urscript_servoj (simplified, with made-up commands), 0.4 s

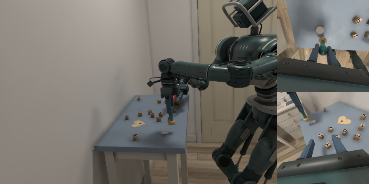R joints 25 33 -36 121 -136 52 2, 478 -40 87, 57 68 -45, 77 -64 -1, 55. L joints 88 32 -83 79 -93 96 17, 543 173 117, 0 0 -100, -49 -87 0, 25. Torso joints 375. Base. Camera 770 1172 503, -8 -96 -27, -99 12 -10
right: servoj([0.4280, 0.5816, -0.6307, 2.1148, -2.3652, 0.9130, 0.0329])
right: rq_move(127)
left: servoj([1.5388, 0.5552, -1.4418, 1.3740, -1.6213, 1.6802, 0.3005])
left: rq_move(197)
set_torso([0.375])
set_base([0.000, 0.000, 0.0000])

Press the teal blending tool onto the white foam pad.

left: servoj([1.5298, 0.5865, -1.4394, 1.3741, -1.6325, 1.6706, 0.4584])
left: rq_move(255)
set_base([0.000, 0.000, 0.0002])
